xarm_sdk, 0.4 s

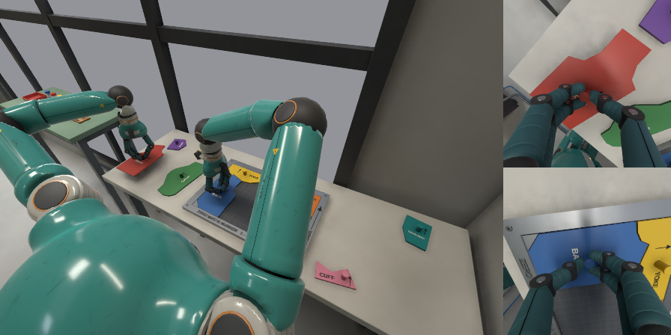R 417 94 34, 4 1 -100, 100 -7 4, 3, tips 0 -11 145, 12 11 146, -12 8 146. L 393 441 64, -2 3 -100, 72 -69 -3, 4, tips 0 11 145, 12 -11 146, -12 -8 145. Base. Camera 12 -284 597, 64 39 -66, 50 -86 -2
right.set_servo_cartesian([416.8, 93.6, 33.7, 177.5, -0.7, 86.3])
right.set_gripper_position(22)
right.move_thumb(0.0, -11.0, 144.8)
right.move_index(11.5, 11.0, 146.5)
right.move_middle(-11.5, 7.7, 146.0)
left.set_servo_cartesian([392.9, 440.9, 63.9, -178.0, -0.1, 46.4])
left.set_gripper_position(24)
left.move_thumb(0.0, 10.9, 144.8)
left.move_index(11.5, -11.2, 146.2)
left.move_middle(-11.5, -8.5, 145.1)
base.move(0.0, 0.0, 0.0)

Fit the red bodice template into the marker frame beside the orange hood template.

right.set_servo_cartesian([416.7, 93.5, 34.0, 177.5, -0.7, 86.3])
right.set_gripper_position(0)
right.move_thumb(0.0, -8.9, 144.1)
right.move_index(11.5, 8.1, 145.5)
right.move_middle(-11.5, 8.7, 146.0)
left.set_servo_cartesian([393.4, 440.6, 72.8, -177.9, -0.1, 46.4])
left.set_gripper_position(0)
left.move_thumb(0.0, 5.0, 142.8)
left.move_index(11.5, -4.2, 144.2)
left.move_middle(-11.5, -5.5, 144.2)
